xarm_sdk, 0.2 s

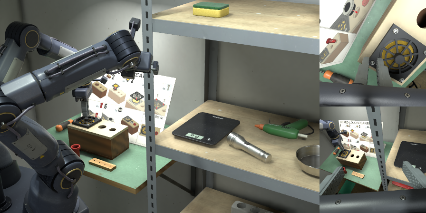R 298 -283 480, 72 48 -50, 51 -86 -9, 110. L 549 224 123, 0 0 -100, -83 -56 0, 14. Base. Camera -610 -1095 876, 72 57 -39, 62 -79 -2
right.set_servo_cartesian([298.2, -283.0, 480.0, -169.5, -59.6, 21.6])
right.set_gripper_position(850)
left.set_servo_cartesian([549.1, 224.4, 123.0, -180.0, -0.1, -56.1])
left.set_gripper_position(106)
base.move(0.0, 0.0, 0.0)

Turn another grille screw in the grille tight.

right.set_servo_cartesian([298.4, -283.2, 480.0, -169.5, -59.7, 21.7])
left.set_servo_cartesian([549.1, 224.3, 122.4, -180.0, 0.0, -61.1])
left.set_gripper_position(0)
base.move(0.1, 0.0, 0.0)
